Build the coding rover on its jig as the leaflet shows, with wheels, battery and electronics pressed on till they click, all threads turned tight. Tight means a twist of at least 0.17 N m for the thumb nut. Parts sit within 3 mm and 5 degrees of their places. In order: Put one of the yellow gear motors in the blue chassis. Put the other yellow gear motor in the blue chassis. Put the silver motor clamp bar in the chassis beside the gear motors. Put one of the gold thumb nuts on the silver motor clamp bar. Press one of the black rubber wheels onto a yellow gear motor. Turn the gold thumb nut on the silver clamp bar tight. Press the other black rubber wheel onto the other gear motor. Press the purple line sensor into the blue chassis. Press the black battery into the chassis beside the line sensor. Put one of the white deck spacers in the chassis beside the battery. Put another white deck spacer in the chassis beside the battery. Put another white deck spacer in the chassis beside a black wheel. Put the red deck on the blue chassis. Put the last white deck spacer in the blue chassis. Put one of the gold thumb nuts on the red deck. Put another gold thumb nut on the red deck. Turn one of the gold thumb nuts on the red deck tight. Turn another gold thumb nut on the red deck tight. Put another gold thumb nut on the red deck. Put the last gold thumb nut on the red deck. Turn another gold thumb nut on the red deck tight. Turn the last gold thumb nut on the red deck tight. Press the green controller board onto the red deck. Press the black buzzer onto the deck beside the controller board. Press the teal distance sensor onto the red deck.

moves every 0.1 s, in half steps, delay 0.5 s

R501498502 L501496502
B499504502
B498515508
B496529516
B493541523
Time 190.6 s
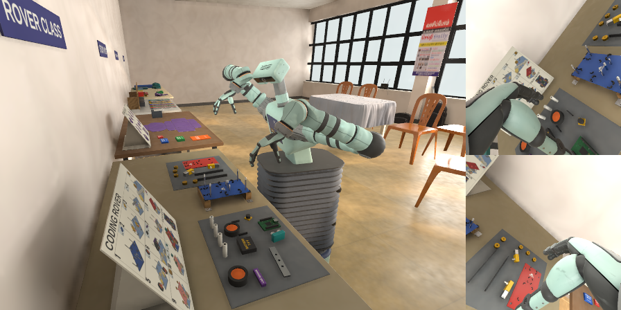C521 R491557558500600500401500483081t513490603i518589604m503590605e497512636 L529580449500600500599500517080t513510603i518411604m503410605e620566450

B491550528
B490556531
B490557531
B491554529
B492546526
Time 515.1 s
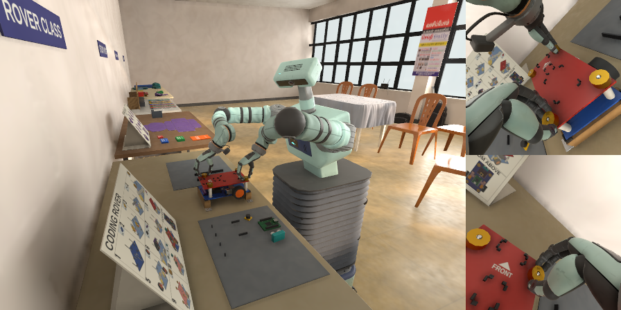C521 R468612495500600500401500485023t513522604i520557605m506558605e486564576 L513612486500600500593500538018t512475604i520445605m505445605e546542425

R500496502498400500500 L501498502502600500500
R500496500498400500500 L500498500502598500500e499536494
R502496500498398500500i500502500m499500500 L500498502502600500500
R502498500500396500500t500505499i500499500m499497499 L501498502502606500500
R502498500500392500500t500509498i499497500m499495499 L501498502500608500500t500493498i500504499m500502500
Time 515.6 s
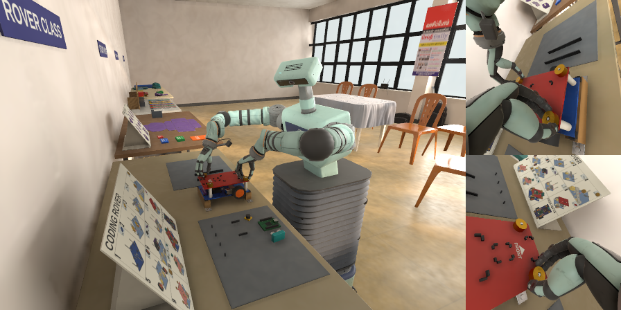C521 R469612495500600501456501410024t513522604i520557605m506559605e487573590 L514612486502600499583498445017t513475604i520445605m505445604e563551407

R504502501500390500500t500500501i500500501m500499501 L501498502500610500500t500499500i500501500m500500501
R504500501500434502500t499497501i500497501m500501501 L503496503500568500500t499501500i500499500m500499500
R504500501500522502500t499500500i500501500m501500500 L503494503500480500500t499501500i500498500m500498500
R503496503502586500500t500508498i500496499m500496498 L504492501498416500500t499502500i500498500m500497500
R503494503502606500500t501514496i499494498m500493497 L504492501498396500500t500502500i500497500m500497500
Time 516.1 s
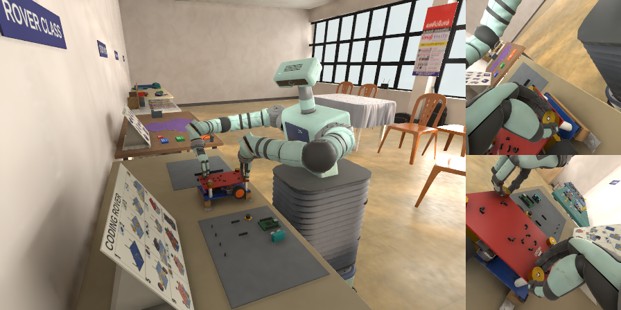C521 R468612495500600500551500414022t513523604i520557605m505557605e487578575 L513612486500600499501499400017t514475605i520445605m505446604e557562410

R503496503500608502500t501514496 L504496501500394500500t500503500
R501498502498604501500t501512497m500493498 L502498500500398502500
R502496500498600500500 L501498502500402500500
R502496500498600500500 L501498502500402500500
R502496500500600500500m499493498 L500498502500400502500t499498500i500502500m500501501
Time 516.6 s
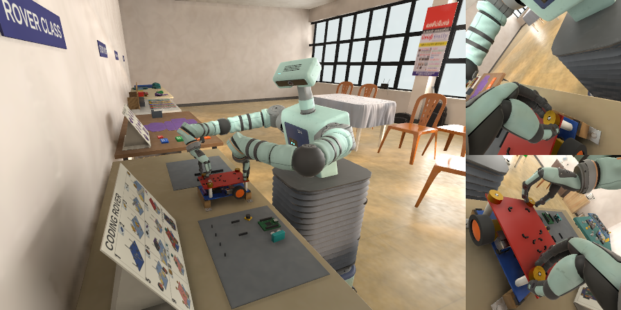C521 R468613495500600501549501413019t513524604i520555605m505556605e487578581 L513612486501600499504499400022t513478605i520443606m505443605e560559407

R502496500500602500500 L500496502501396502500
R501498502500606502500t501508498i499497499m499495498 L500496502501392502500t500496500i500504500
R501496502500610502500t500503500i500499500m500498500 L500498502498390501500t500497499i500502499m500501499e419454585
R501496502498596500500t500499500i500501500m501501500 L500500502498404501500t501493499i499504499m500503499
R501494502498516500500t499499500i500501500m501501500 L500498502498482501500t501489497i499506498m500506498
